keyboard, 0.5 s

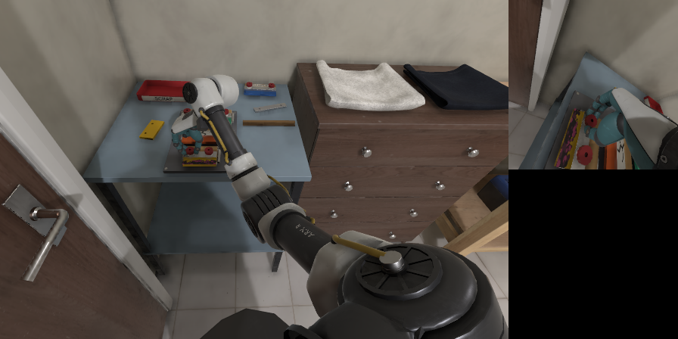R -174 500 537, 1 100 1, -99 1 13, 18, tips 15 30 124, 24 63 125, 6 63 125, -10 43 56, -22 42 51. Base. Head -39 44. Camera 556, 3 73 68, 100 -4 0

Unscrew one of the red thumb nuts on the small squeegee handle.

> a1 w1 q38 x14 thumb 0 -12 5 index 1 5 2 middle 1 4 3
